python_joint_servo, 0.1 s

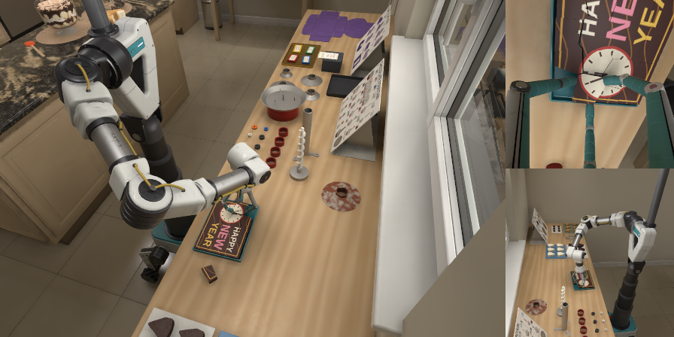R joints 67 40 -100 98 -104 70 80, 386 -99 30, -13 5 -99, -94 32 14, 49, tips 0 -30 199, 26 16 199, -28 17 199. Torso joints 470. Base. Camera 703 -763 1002, -25 65 -72, 95 31 -5
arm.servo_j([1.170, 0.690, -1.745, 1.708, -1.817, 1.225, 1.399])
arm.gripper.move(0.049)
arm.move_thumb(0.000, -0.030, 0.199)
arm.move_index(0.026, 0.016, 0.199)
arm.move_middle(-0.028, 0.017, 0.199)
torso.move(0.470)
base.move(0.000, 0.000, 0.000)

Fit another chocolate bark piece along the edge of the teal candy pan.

arm.servo_j([1.170, 0.690, -1.745, 1.709, -1.819, 1.224, 1.401])
arm.gripper.move(0.036)
arm.move_index(0.025, 0.015, 0.199)
arm.move_middle(-0.028, 0.016, 0.199)
